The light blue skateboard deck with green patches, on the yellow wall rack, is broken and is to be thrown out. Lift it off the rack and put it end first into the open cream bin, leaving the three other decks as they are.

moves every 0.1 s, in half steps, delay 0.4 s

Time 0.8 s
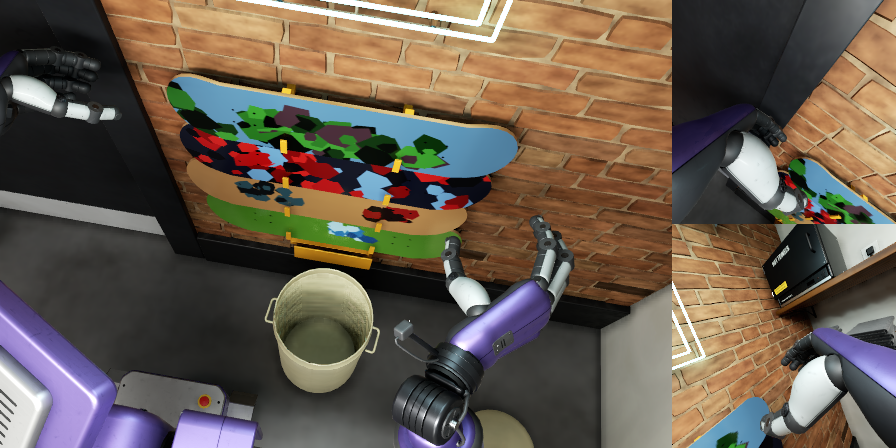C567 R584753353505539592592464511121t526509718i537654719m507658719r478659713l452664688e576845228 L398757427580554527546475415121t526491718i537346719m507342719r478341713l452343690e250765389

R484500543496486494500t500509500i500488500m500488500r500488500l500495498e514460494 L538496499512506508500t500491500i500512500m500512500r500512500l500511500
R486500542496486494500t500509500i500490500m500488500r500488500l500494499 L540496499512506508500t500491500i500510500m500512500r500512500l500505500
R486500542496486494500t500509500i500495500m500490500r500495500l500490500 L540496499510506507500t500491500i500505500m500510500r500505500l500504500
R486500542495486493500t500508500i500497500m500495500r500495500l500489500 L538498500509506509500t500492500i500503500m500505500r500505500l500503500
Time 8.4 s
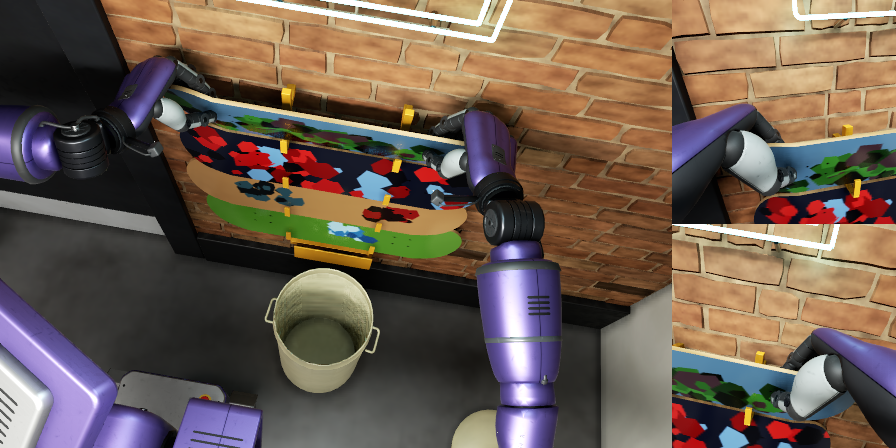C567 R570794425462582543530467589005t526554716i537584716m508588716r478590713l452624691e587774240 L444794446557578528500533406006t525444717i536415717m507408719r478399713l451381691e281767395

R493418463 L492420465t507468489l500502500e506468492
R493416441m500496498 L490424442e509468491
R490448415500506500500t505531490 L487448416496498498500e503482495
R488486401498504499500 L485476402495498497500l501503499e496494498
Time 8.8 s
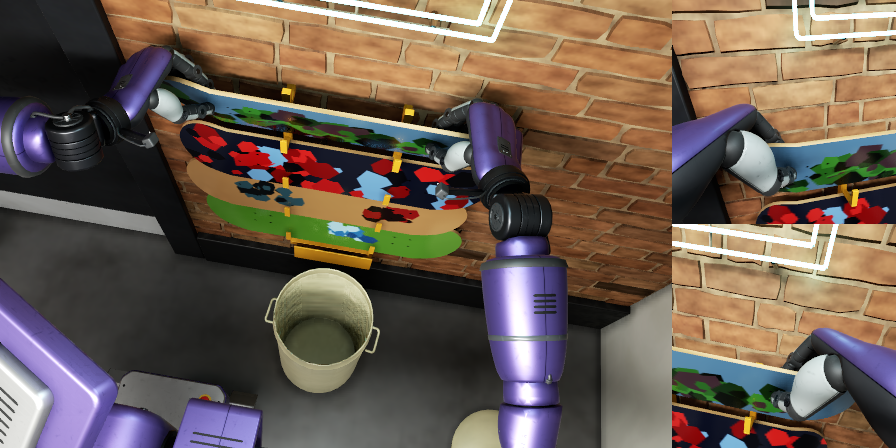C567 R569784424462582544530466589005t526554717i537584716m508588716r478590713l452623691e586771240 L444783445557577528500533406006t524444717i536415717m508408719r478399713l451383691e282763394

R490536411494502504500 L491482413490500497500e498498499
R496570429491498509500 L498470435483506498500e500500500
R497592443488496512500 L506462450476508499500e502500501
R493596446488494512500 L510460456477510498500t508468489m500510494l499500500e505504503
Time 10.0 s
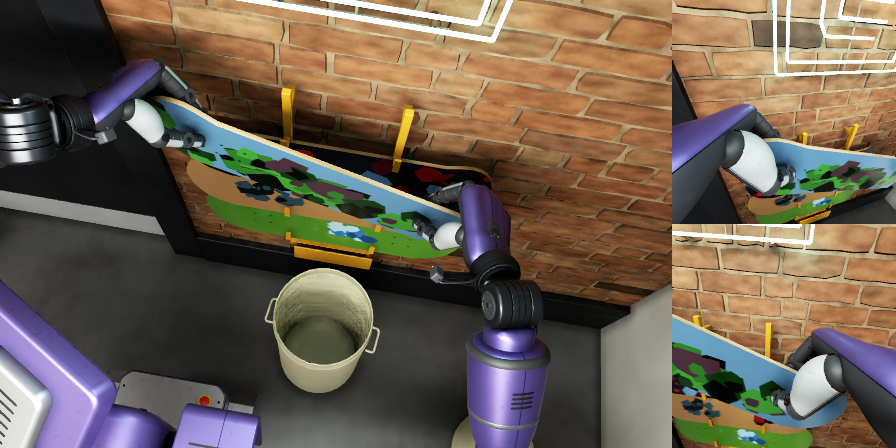C567 R564810385454580537535478591005t527556717i535586718m508589717r478590713l451621691e581830224 L449759408560580497485507401004t525442716i536413719m507409718r479404711l452388690e287748389

R469600472496498513500 L554490475496506494500t508471490i498519492m501509496
R467600471495498515500 L559492471498504495500
R465598472498498517500 L560496467500504496500
R464596474500500518500 L563498466502504496500e552516498
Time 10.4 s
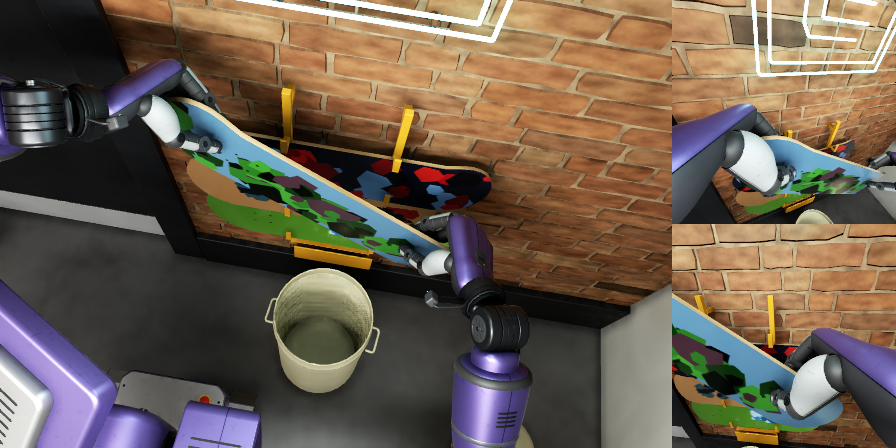C567 R559829379447577535536483592005t528556717i538586717m507588717r478589713l452620691e575843219 L458755403560579487479501402004t525441716i537412719m507409718r479404711l452388690e294748389

R463596475501502521500t501527491i497481491r501497499l500499500 L567506468503504495500e552518498
R461596479504504524500 L569510467501504494500e555522497
R459598480507504528500 L571518463500504496500t506473491i499521490e550514493
R458598482508506530500 L575524460502506496500e538480481
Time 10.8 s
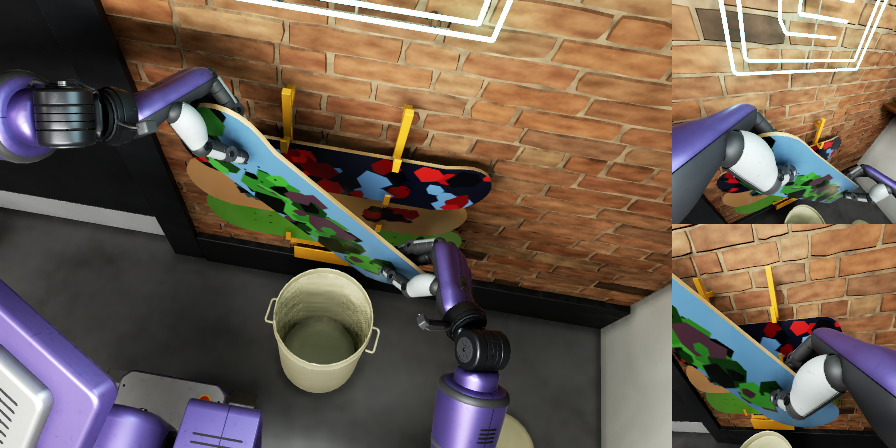C567 R552851373437570535538488592004t528556717i538586717m507587716r478588712l452619691e564860210 L471755397560578482473499404004t526440716i536411719m508409718r479405711l452388690e306747388

R454596485508506529500t500527491l501498500 L576528457503504495500e530454470
R451594487508506529500 L575534456501502494500e528448465
R453592491508506529500 L570542456503502495500e534450461
R456588494508504526500 L566546461503502495500m500507497e541468466
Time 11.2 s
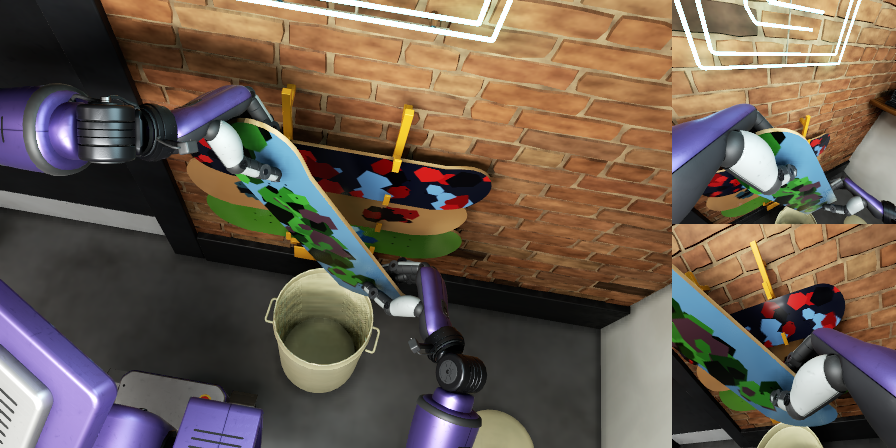C567 R541875370425551541543492590004t528556717i538586717m507587716r479587712l451619691e539883200 L489761389558579479467498406004t528441716i538411719m508410718r479405711l452388690e321743383

R462576495506504520500 L557544465e542500482
R470558497502502514500 L542536473e538520496
R479536497501500507500i497480490r500499500l500499500 L525524481e525524503
R488520497499500502500 L513512486t504473491i496522490e514524509
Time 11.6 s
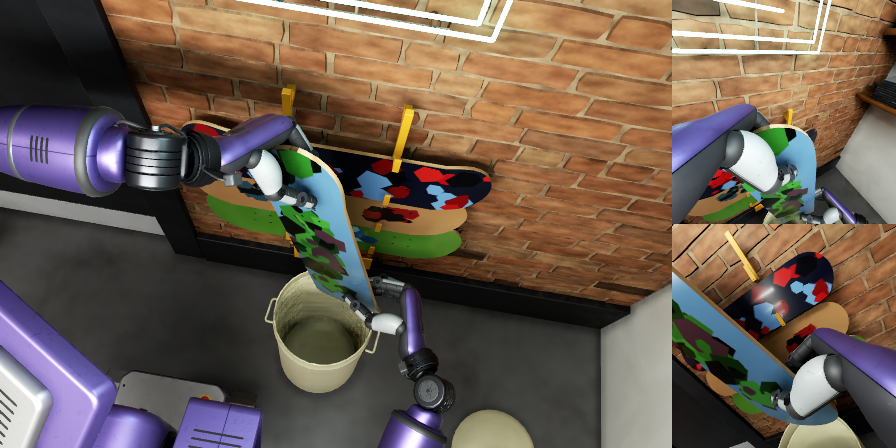C567 R531895368417530547548495587004t527556717i538586717m507587716r479587712l452617691e516898199 L506771379558578476463498407003t528441716i539411719m508411717r479405711l452388690e330731373

R493508497 L503502493e506522512
L498496495501500498500e501520512
Rr500498499l500498500 Le498520513
hold
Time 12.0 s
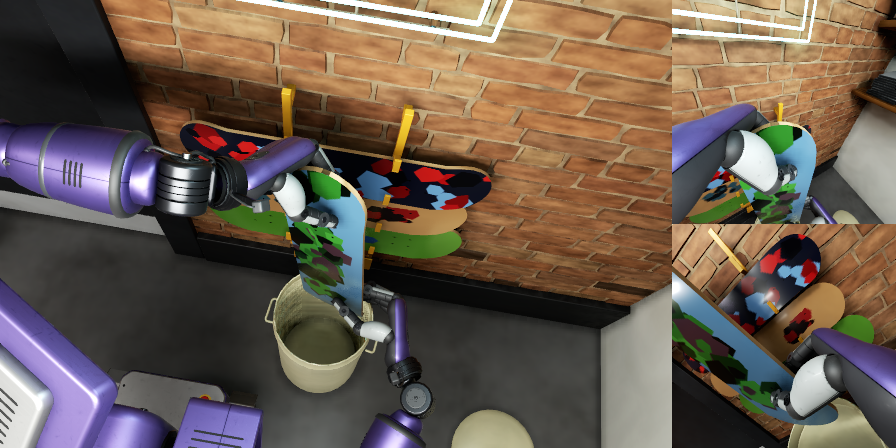C567 R526904368416521549550497587004t527556717i537586717m507587716r479587712l452617691e506902200 L513778375558578477464499407004t528441716i539411719m507411717r479405711l452388690e336731370

R499498497500500500500
R499500497l501498500 L497502496i496523490m501506498
R496502498 L496512498
R496504500499500497500 L496530498e497532521
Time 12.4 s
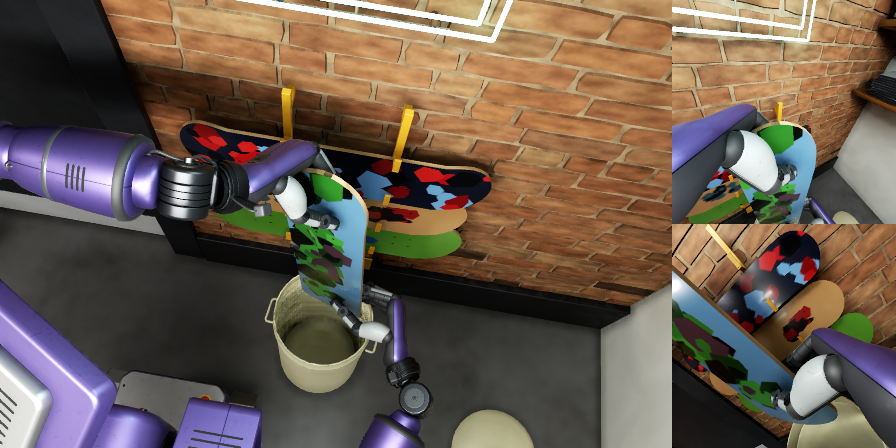C567 R526905368416522549550498587004t527556717i537585717m507587716r478587712l451615691e506902200 L514779375559578477464500407004t528441716i539411719m507411718r479405711l452388690e337731370

R495506502 L496548498e499536521
R495508502499498497500t506527491i497479490l500498500 L497572496e501546525
R492510503 L498590495e504554529
R492514503500500496500t510527492 L498602495500498500500t503473491i496524489e506560529
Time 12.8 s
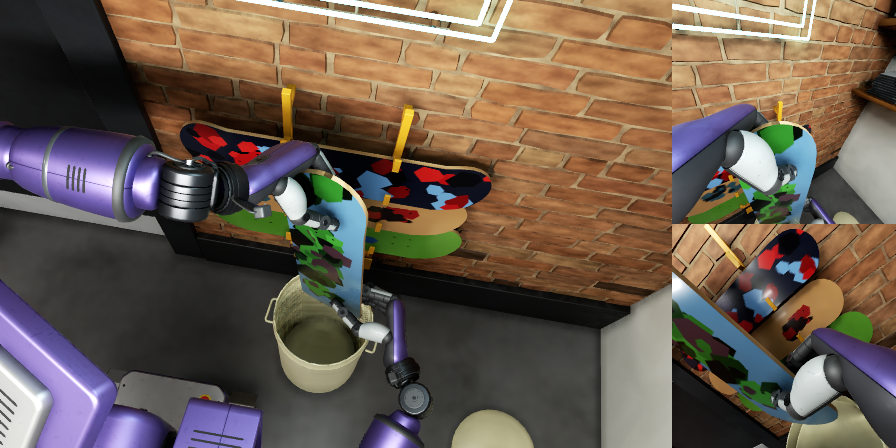C567 R526907368416522549550498587004t525556717i537585717m507587716r478587712l452613691e506902200 L514781375559578477464500407004t528441716i539411719m508411718r479405711l452388690e336732371

R493516501500500496500l501498500 L497604496e508558526
R493516501499500497500 L498606495e510562525
R493518501499500497500t509531491i500475490m501491497r500499500l501498500 L498604495e510564525
R493520501499500497500 L498602495500498500500e511566523
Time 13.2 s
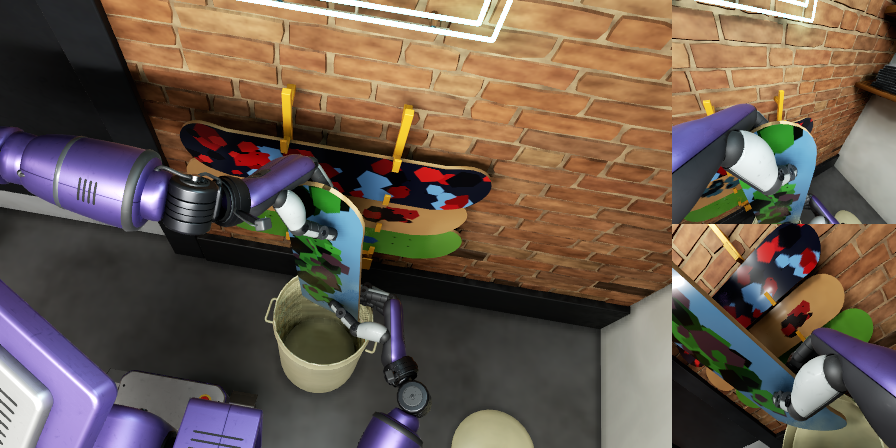C567 R525911369416524548549498587004t521556716i534586717m507587716r478587712l451612691e506903201 L513797375559577477464500407003t528441716i539411719m508411718r479405711l452388690e336737374

R494518499499498497500 L498600495e515568520
R491516500499498497500i498474488l500498500 L498602495502498501500e515570519
R493516501499500497500t506535488i498484493m500495497r501498499 L500604496i493525488e516572517
R493516501499500497500 L500604496e515574516
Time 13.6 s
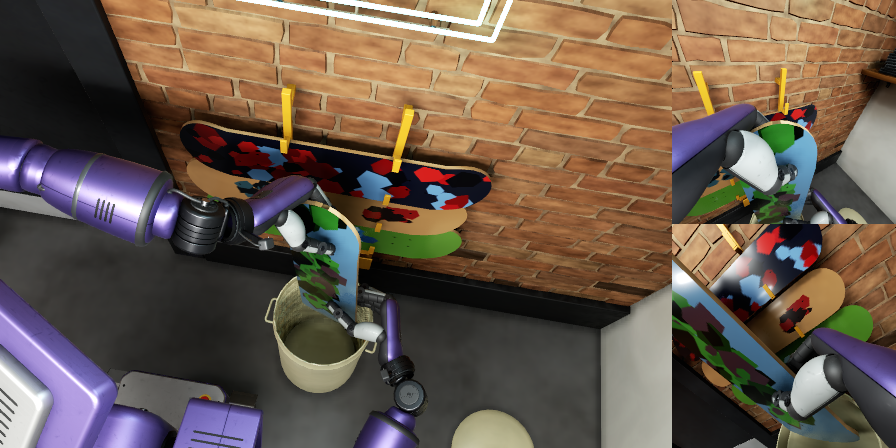C567 R523918370416527548549497587004t523555717i536585718m508586717r478586712l452610691e504904202 L513822376560577477464500407003t529441716i541411719m508411718r479405711l452388690e338749379

R493516501499500497500m500495498l501498499 L497604496e513576515
R493516501497500496500 L497604496500496500500t503474491i505523490m500505497e514582513
R493516501497500496500t510533490i500481492m500492496r500496498 L497604496e515582510
R496516500499500497500t509533489i500481492m500493496r500496498 L498604495e514582507
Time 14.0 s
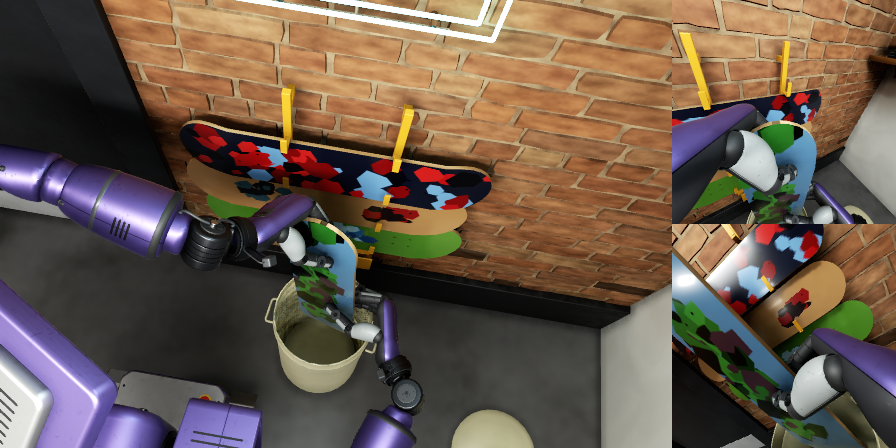C567 R522923371416529547548496588004t522555717i535585719m508586717r479586712l451608691e503904203 L513841375559577477465500406003t528440716i532411719m508411718r479405711l452388690e340758381

R494518499499498497500 L498602495t499474491i501524489e513582506
R493516501499498497500 L497602496e513582502
R493516501497500496500e503506521 L498604499502496501500e513584500
R494514499e505512518 L498594499e512582497
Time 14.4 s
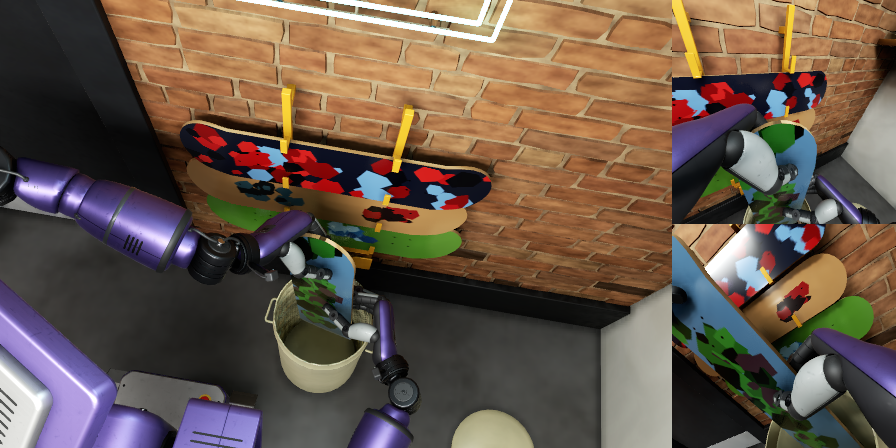C567 R520928371417531546547496588004t521557716i537587719m507587718r478587713l452606690e503905204 L513863375560577477465499406003t530440716i534411719m508411718r479405711l452388690e343773383

R492516498497500496500e508510515 L495592496t497474492m500504498e501600498
R496508500e506504520 L502578496e489624499
R494510499499498497500e507504521 L497580496e484642492
R494514499e508504520 L496582498e477650484
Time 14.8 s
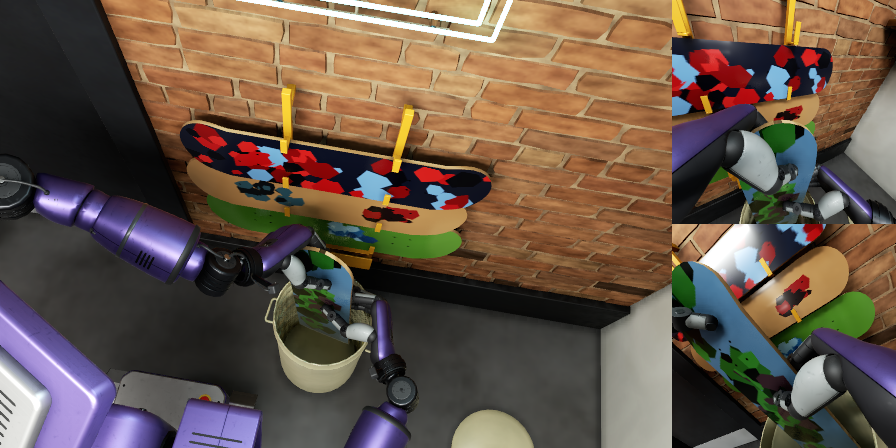C567 R519935372417534544546496589004t521557716i539587719m507587718r478587713l452606690e501906206 L513888375559577478466499406003t531441716i534411719m508412718r479405711l452388690e346792384

R496510500498500499500e508502520 L498574499t496475492i500525489e476642477
R496506498499500497500e507502519 L496566498502496496500e478628472
R496502498e509502518 L498548499t495474491e484598474
R496500498e510502516 L498534499e490568480
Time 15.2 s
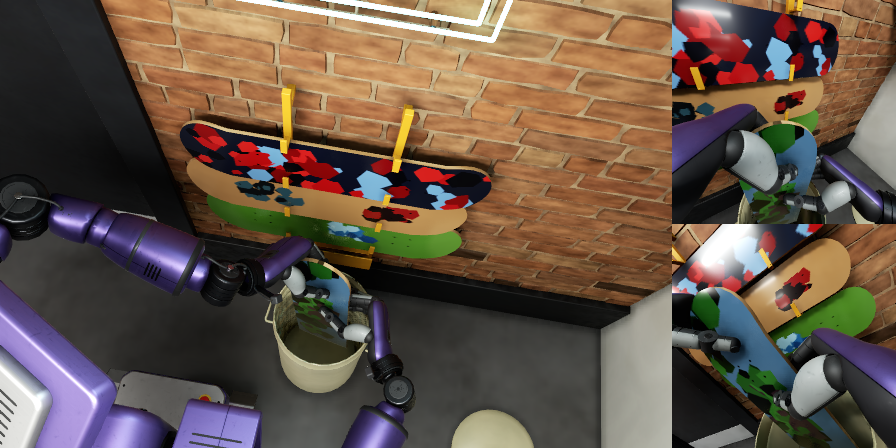C567 R518939372418536544545495589004t521557716i539587719m507587718r478587713l452606690e500907206 L513903375559578478466499406003t530440716i534411719m507411718r479405711l452388690e345811383

R497496496e510502516 L500518500e494536488
Re510502516 L497508501e499518493
hold
hold
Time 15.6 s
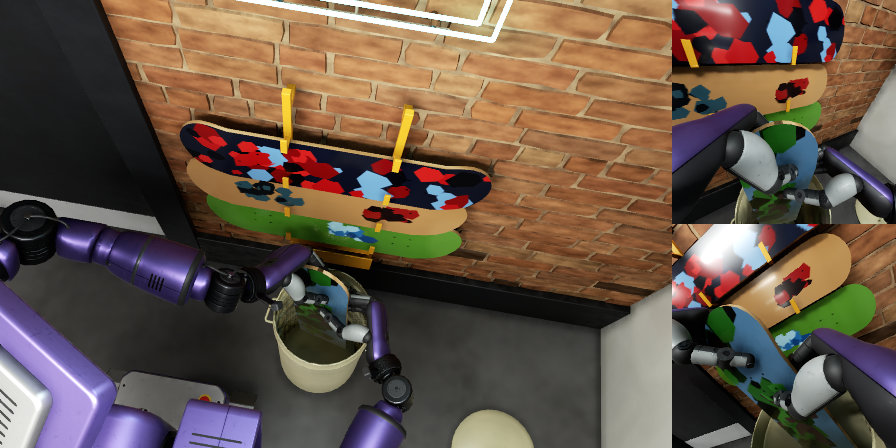C567 R517942373418537544545495589004t520557716i539587719m507588718r478588713l452606690e500907207 L513916375560577478467499406003t530441716i539412719m507411718r479405711l452388690e340837378

R499498497501500503500t507525493i497486494m501494497r501497499 L499506502t494474491e499516493
R499500497t502509498i499495498m500498499r500499500 L499508502e496528489
R499504497t500499500i500501500m500501500r500501500l500501500 L499512502e495534487
R504506495t500498500i501502500m500502500r500502500l500502500 L499512502e494536486
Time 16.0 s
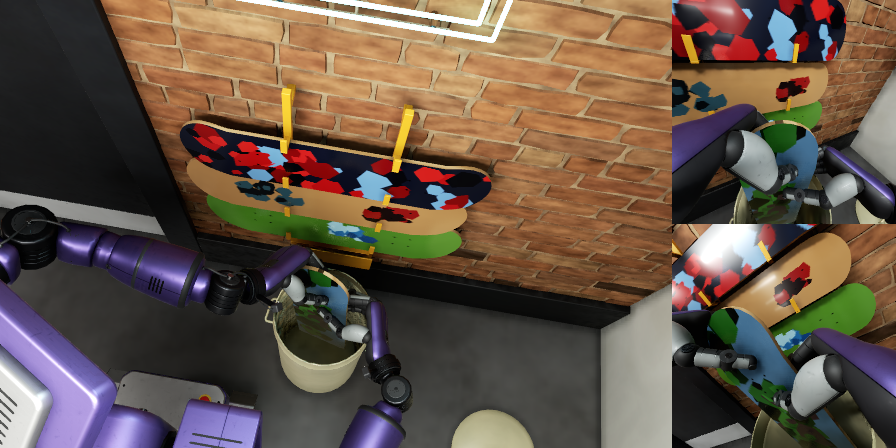C567 R517942373418537544546495589004t520557716i539587719m507588718r478588713l452606690e499907207 L513916375560577479468499405003t530441716i539412719m507411718r479405711l452388690e340839377

R524506487t500497500i501504501m500503500r500504500l500504500 L501510498e492538485
R545500480t500497500i501505501m500504500r500505500l500505500 L498512499t503473491i496522489m501507496e493538483
R564494473t503489500i499520499m500516499r500513500l500507501 L496522498e492548476
R576490472t506480500i499526499m500526501r501519500l501518501 L498530499e491560467
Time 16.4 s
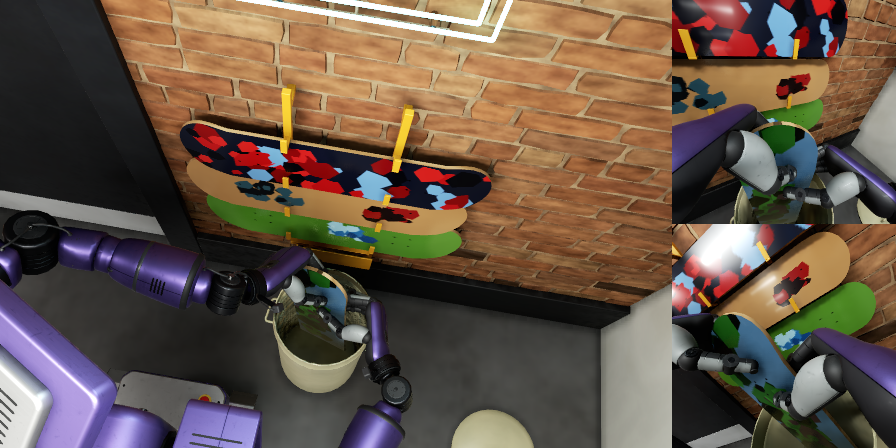C567 R517943373418536544546495589008t520555716i539590720m507589718r478588713l452607690e499908208 L513920375559578479467499405004t523442716i539413718m507409719r479404711l452388690e339845375

R579484474t507471500i499535501m500530501r500526501l499525501 L497540496t505472491i493520490r500503499e490576455
R576478477t504474500i498523500m500529501r500528500l501523500 L497548496e490582446
R571468481t501488501i499517500m500519501l500516499 L497554496t508472491m500507497e496564454
R570458485t499500501i499507499m500511500r500516499l501507499 L497552496e500540467
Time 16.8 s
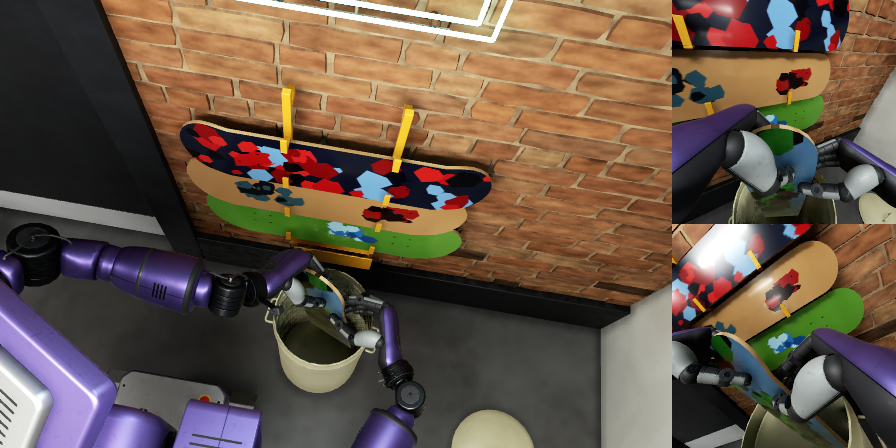C567 R530942368418536545546495589036t523544717i538607719m507605718r478601713l452617691e505906208 L513927375559578479467499406004t522443716i542415718m508409719r478403712l452388690e338855370

R564448491t499507501r500509500l500501500 L497540496t511472491m500506497e504524478
R556442498t500508500l500497500 L497530496e506516483
R543440503t500505500 L499516497t512472491i499523489
R535444506501500498500 L497510496
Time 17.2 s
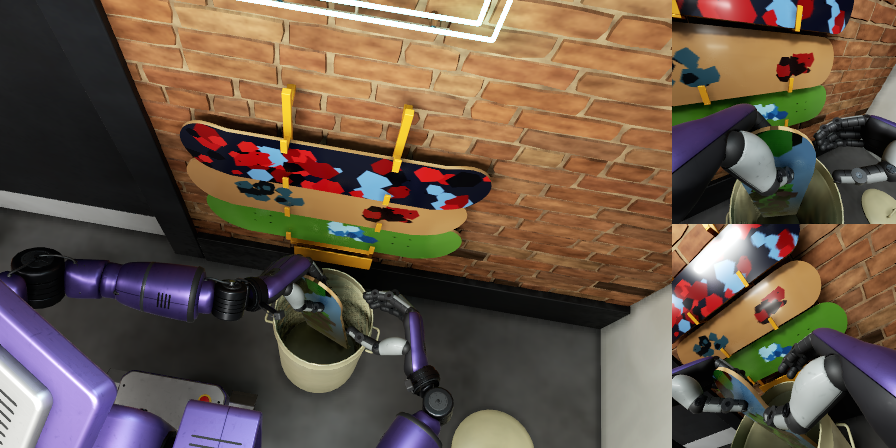C567 R545937365418535544546495589086t527520717i537632720m507633719r478628713l452641691e513903209 L513939376559578478467499406004t519442716i535414718m508410718r478405711l452388690e337866362

R525454508 L495512491
R516462508e532488520 L493516481504498500500i504523490m500504498
R511470505 L491516463507498499500
R508478502 L488516441510500498500e488558452
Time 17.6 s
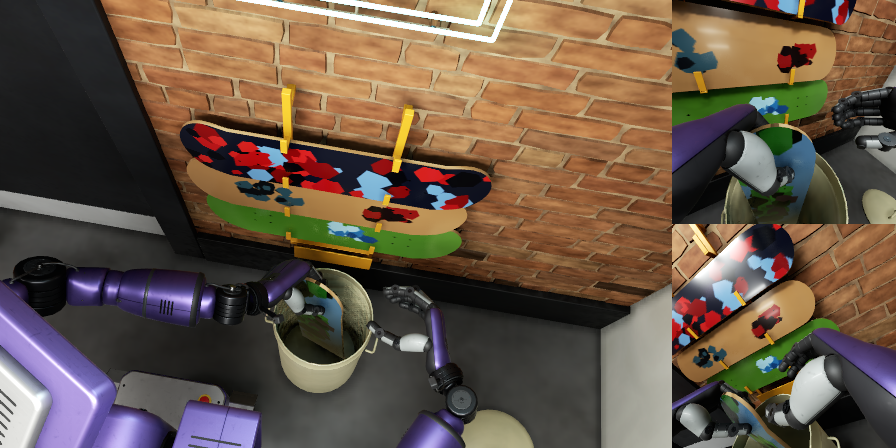C567 R557924365418536544545495589080t526529718i537634720m507635719r478635713l452639691e523898211 L513945375560577479467500406004t520442716i532413718m508410718r478406711l452388690e337871358

R504488500 L487518421513500495500
L485520411513498495500t503473491i499524489
L487524407513500495500
L488526410513500495500e485560426
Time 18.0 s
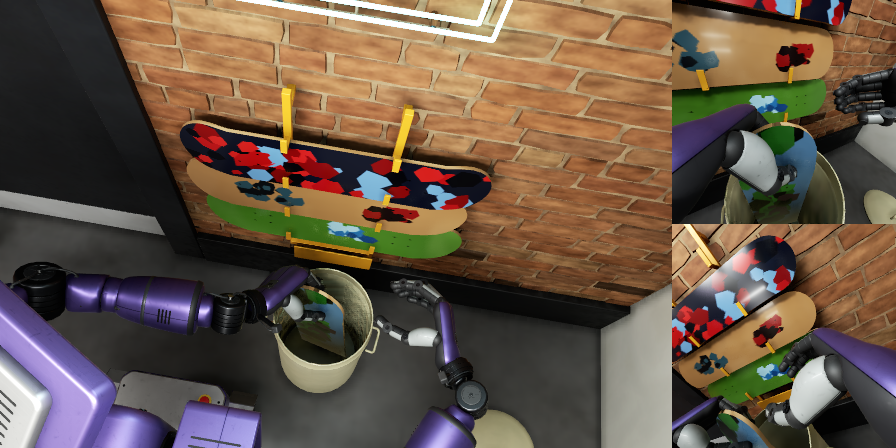C567 R560917367418537544545495589080t526529718i537634720m507635719r478635713l452639691e528895211 L512947370561577481468503405004t527442716i535412718m507412718r478406711l452388690e336874356

L489524430509500495500t501474492m500505498e487550434
L491522454505502498500e491526463
L497516479503502499500
R500500500 Lt500473491i505525489
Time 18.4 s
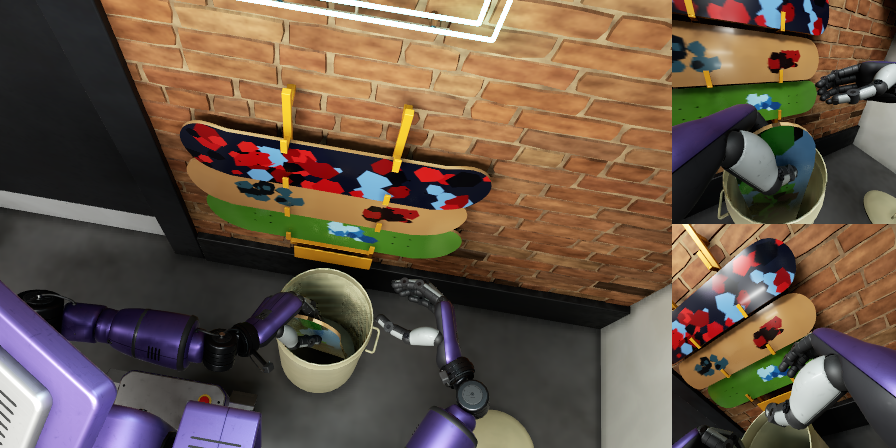C567 R561916367418536544545495589080t526529718i537634720m507635719r478635713l452639691e529895211 L509949349564577491469515406003t528442716i529412718m507413717r478406711l452388690e331892338

hold
hold
R498498499 Lt499473491m501503498
L496512500
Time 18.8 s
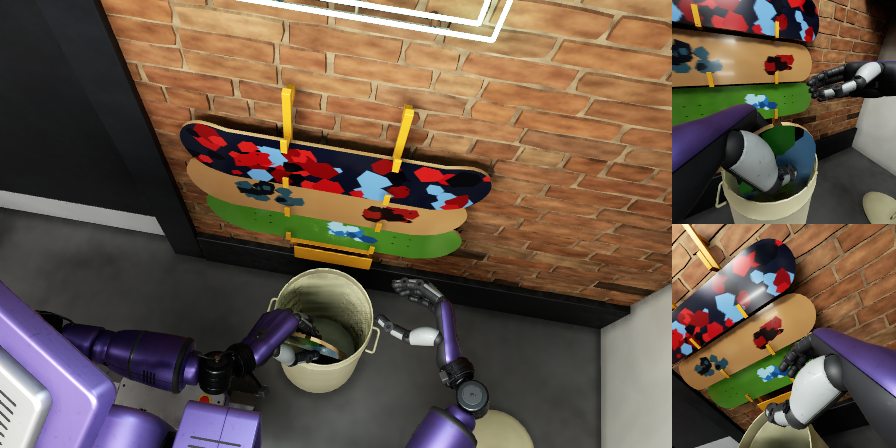C567 R561916367418536544546495589080t526529718i537634720m507635719r478635713l452639691e529895211 L509950343565576493469518407003t528442716i530412718m507414717r478406711l452388690e330896332

R500498500
R501498503 Lt498473491i504525488m500503498
hold
Lt496473491i501525488
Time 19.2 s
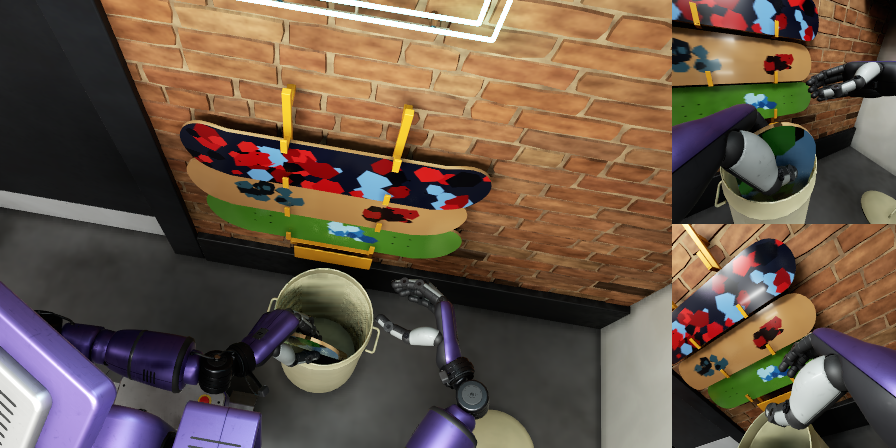C567 R561916367418536544546495589080t526529718i537634720m507635719r478635713l452639691e529895211 L509950343565576492468518407003t528442716i530412718m507414717r478406711l452388690e330896332

Lt494472491i491519492
Li492520491
L499514502504502502500t501485496i502513495m500503499
R498500499 L500512500t502499500i503502499m500501500
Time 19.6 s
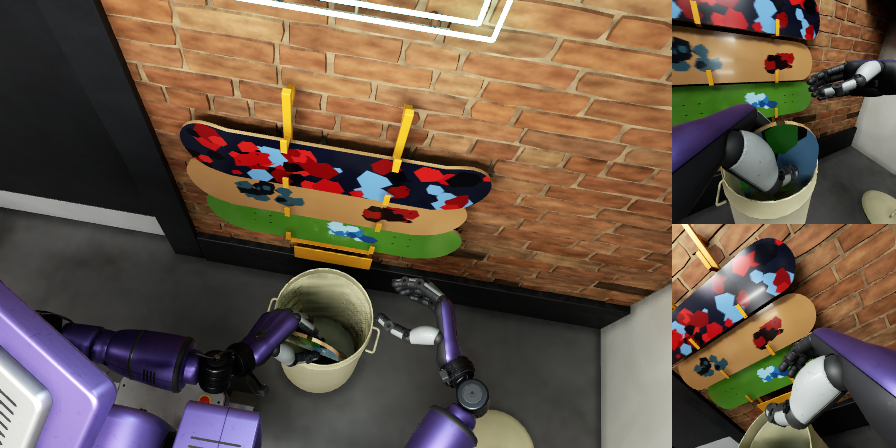C567 R561916367418536544545495589080t526529718i537634720m507635719r478635713l452639691e529895212 L508951344565576492469517407004t531443717i545413718m508413716r478406711l452388690e329896332

L498508499t502502500i504499500m500499500r500498500l500499500
L496504498t501503500i503498500m500498500r500497500l500497500
L493492501t500503500i502496500m500496500r500495500l500495500
L486476502500500500500t499505500i501488501m500489501r500491501l500492500
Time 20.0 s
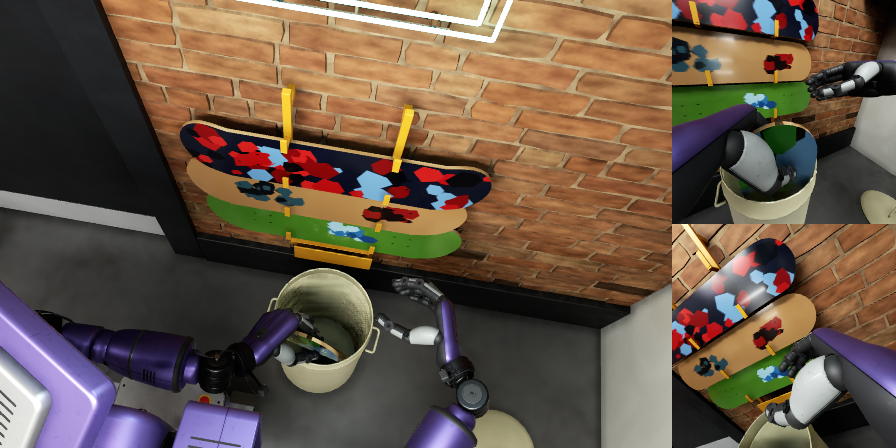C567 R561916367418536544546495589080t526529718i537634720m507635719r478635713l452639691e529895212 L509951343565576492468518407004t527443716i537412719m507412717r478406711l452388690e330896332

L480458506t499514500i499478501m500479501r500485501l500485500e483488532
L473444505t498524500i499473501m500472502r500476502l500480500e478482541
L471428506t499525500i498472500m500470501r500472501l500476501e476480544
L466416506t499522500i497476500m500471501r500479501l500476500e475478548
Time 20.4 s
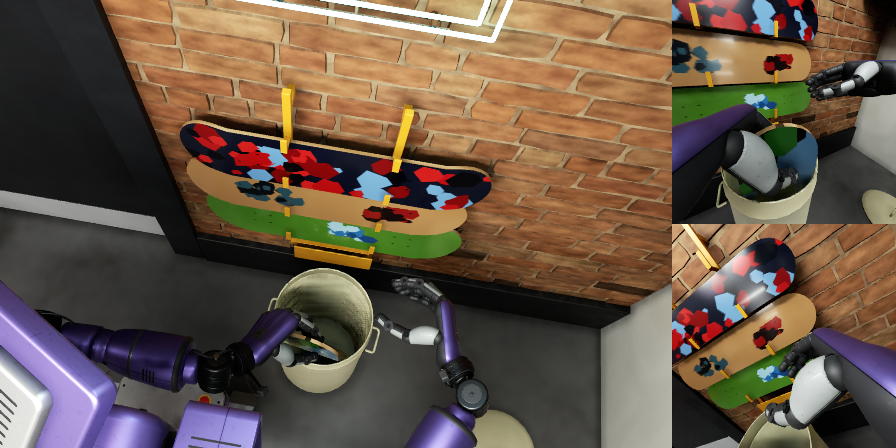C567 R561916367418536544546495589080t526529718i537634720m507635719r478635713l452639691e529895212 L508950344565576493468518407013t528448717i541409719m507409717r478402711l452384690e329896332

L462410504t500510500i498480499r500482500l500486500e474476550
L460408501t500502500l500497500e475474548
L461412494t500496501i499495500m500497500l500504500e476474544
L464420492l500505500e479476539
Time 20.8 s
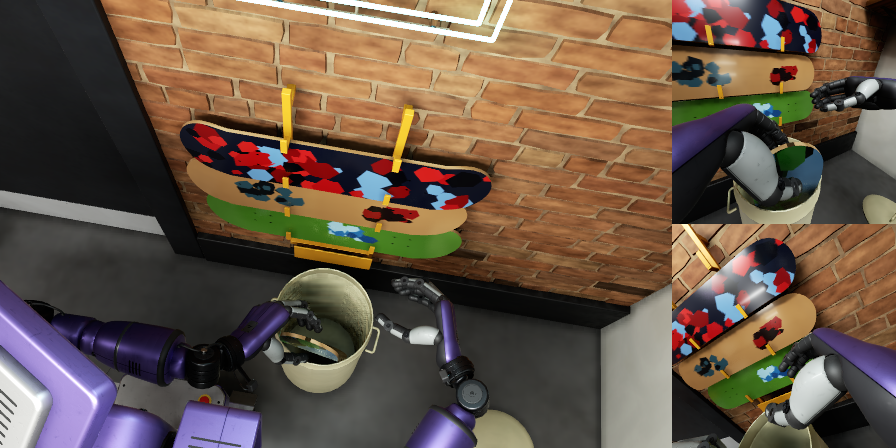C567 R561916367418536544545495589080t526529718i537634720m507635719r478635713l452639691e529895212 L501936346565576493469518407070t526473717i539377720m507376719r478373713l452358691e324894338

L470434494t500497500l500505500e483478534
L478448496l500504500
L485462495
L489476495l500501500
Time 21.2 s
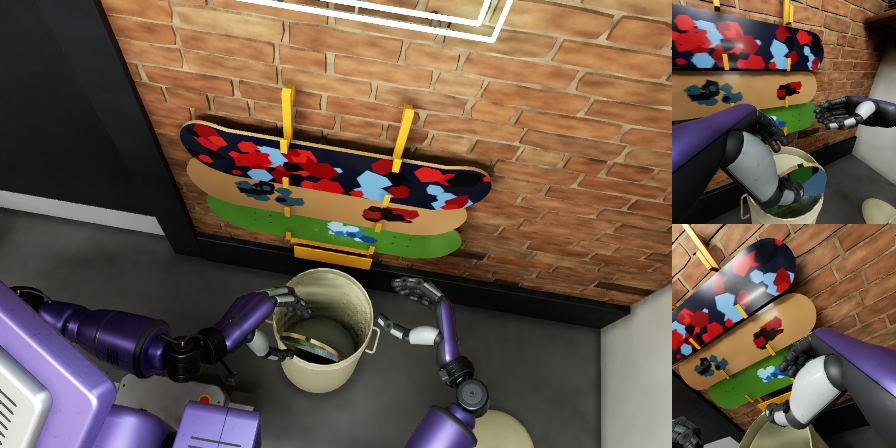C567 R561916367418536544545495589080t526529718i537634720m507635719r478635713l452639691e529895212 L491914346565576493469518407089t526477718i537361719m507361719r478360713l452353691e317890347

L493486497
L496494498
hold
hold
